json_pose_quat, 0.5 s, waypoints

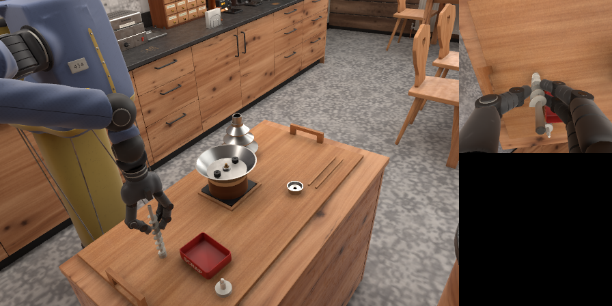R 678 -335 149, 3 1 -100, 34 94 2, 15, tips 0 -19 176, 15 17 178, -15 20 178. Base. Camera 1296 -820 863, -47 69 -55, 85 52 -8
{"arm": {"position": [0.678, -0.335, 0.149], "rotation": [0.013, 0.172, 0.985, 0.008], "gripper": 0.015, "thumb": [0.000, -0.019, 0.176], "index": [0.015, 0.017, 0.178], "middle": [-0.015, 0.020, 0.178]}, "base": [0.000, 0.000, 0.000]}

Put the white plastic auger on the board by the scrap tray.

{"arm": {"gripper": 0.020, "thumb": [0.000, -0.022, 0.176], "index": [0.015, 0.020, 0.178], "middle": [-0.015, 0.023, 0.178]}}
